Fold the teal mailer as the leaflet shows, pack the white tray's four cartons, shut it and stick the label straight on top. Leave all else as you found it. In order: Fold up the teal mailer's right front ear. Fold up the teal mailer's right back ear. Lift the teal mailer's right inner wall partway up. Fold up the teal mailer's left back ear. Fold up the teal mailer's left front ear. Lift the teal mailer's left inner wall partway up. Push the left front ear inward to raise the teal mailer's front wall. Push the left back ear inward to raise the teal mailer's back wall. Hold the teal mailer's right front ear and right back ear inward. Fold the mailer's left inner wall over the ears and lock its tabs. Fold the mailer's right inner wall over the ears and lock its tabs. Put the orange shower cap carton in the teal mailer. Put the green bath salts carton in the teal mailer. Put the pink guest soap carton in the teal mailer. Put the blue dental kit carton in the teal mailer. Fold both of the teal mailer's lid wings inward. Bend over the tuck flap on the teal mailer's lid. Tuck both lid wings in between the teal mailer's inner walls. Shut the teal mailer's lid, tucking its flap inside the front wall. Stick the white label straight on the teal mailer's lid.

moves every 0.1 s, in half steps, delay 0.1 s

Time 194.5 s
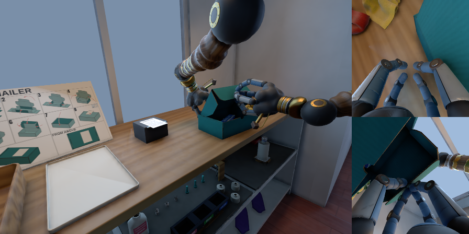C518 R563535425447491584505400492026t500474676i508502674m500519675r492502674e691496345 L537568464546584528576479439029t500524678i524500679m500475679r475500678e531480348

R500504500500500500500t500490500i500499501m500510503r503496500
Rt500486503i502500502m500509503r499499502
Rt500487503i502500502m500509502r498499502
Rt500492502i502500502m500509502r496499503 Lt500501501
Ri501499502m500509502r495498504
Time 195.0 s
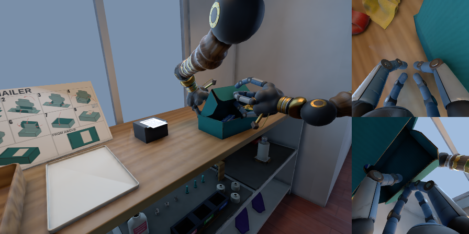C518 R563536425447491584505400492059t500456678i509501676m500534680r492501676e691496345 L537568464546584528576479439030t500525679i524500679m500475679r475500678e531480348

Ri500498501m500509501r493497504
Ri501497501m500509501r491495504
R502502501i502496502m500508501r489494505
Ri504496503m500509501r488493505
Ri505498503m500509501
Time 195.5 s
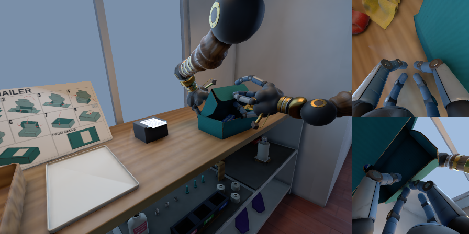C518 R563535424447491584505400492073t500454678i511498678m500547682r486499679e691496345 L537568464546584528576479439030t500525679i524500679m500475679r475500678e531480348

hold
Lt500500499
hold
R502504501497500498500
R503504499488502492500
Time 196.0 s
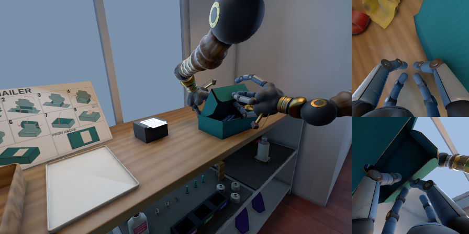C518 R563535424447491584505400493080t500454679i514497680m500554683r483498681e692496345 L537568464546584528576479439029t500524678i524500679m500475679r475500678e531479348

R505504496478502486500i497504498m500508500r507503497
R503502495472500481500r510505496 Lt500501501
R501500496469500482500i498502498m500508499r510505495
R499498497469500482500i499499499m500508499r509502495
R498498499470500480500i501495500m500508499r502499499e495498468
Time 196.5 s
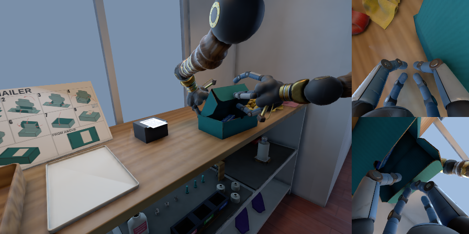C518 R564537424448519583490402516088t500454679i511503678m500562682r491503677e695494337 L537568464546584528576479439030t500525679i524500679m500475679r475500678e531479348

R498498499470500480500i502493502m500509500r497497502
R498500499478500486500i502492502m500509499r495497503
R498502499490500493500i502492502m500509499
Ri504494503m500508499
Ri505497503m500509499
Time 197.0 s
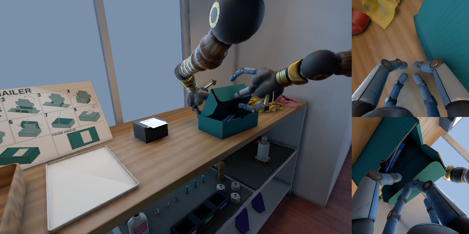C518 R564536424451540578479408534102t500454678i511497678m500575681r489500679e694494334 L537568464546584528576479439030t500525679i524500679m500475679r475500678e531480348

R499500497i506502503m500508498 L501500498500500500500
R499500497i507506502m500508498
Ri505508501
Ri505508500
Ri502505500 L499502497
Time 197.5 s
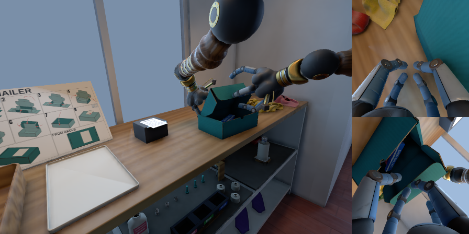C518 R564536424452540578479408534112t500454679i514503679m500586679r488500679e695494334 L537568464547584528576478439030t500525679i524500679m500475679r475500678e531479348

R500504500498500499500i499500499r499499500
R501508498495500497500i497496499m500501500r498499500
R501510498493500496500i496495500r497497501
Ri495492500r496497502
R500504500498500499500i495492499r499499501
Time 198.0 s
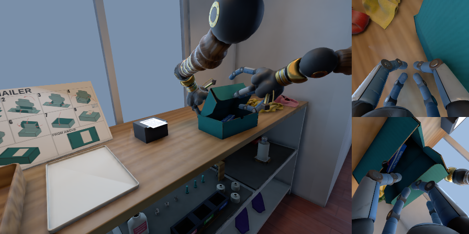C518 R564537424453544576477410537113t500454679i513503679m500587679r487499679e694494334 L537568464546584528576478439030t500525679i524500679m500475679r475500678e531479349

Ri496492499r501501500 Lt500499500
R501502498i499496500r501502500 Lt500499500
R501500498498500499500i502502501r502503501 L501500498500500500500t500499500
R499496502488500492500i503505501 Lt500501500
R496492502477500485500
